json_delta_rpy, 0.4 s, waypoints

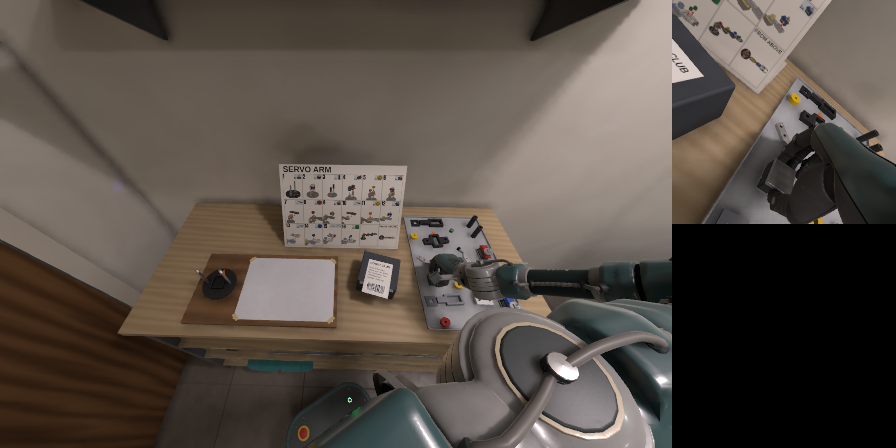R 252 -483 37, 0 1 -100, 88 -48 -1, 29, tips 15 26 123, 21 71 125, 4 71 125, -12 66 122, -28 68 109. Base. Head -29 50. Camera 118 -44 703, 56 -31 -77, -49 -87 0

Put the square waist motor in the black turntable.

{"arm": {"position": {"x": -0.1, "y": 0.6, "z": 19.9}, "rotation": {"roll": 0.0, "pitch": 0.2, "yaw": -0.6}, "grip": 0.15, "thumb": {"thumb_x": 2.1, "thumb_y": 26.3, "thumb_z": -8.9}, "index": {"index_x": -0.4, "index_y": -18.2, "index_z": -5.1}, "middle": {"middle_x": 0.3, "middle_y": -10.0, "middle_z": -3.1}, "ring": {"ring_x": 0.0, "ring_y": -1.3, "ring_z": 0.0}, "little": {"little_x": 0.0, "little_y": -1.2, "little_z": 0.0}}, "base": {"forward": 0.1, "left": -0.4, "turn_left": 0.0}, "head": {"pan": 0.1, "tilt": 0.0}}
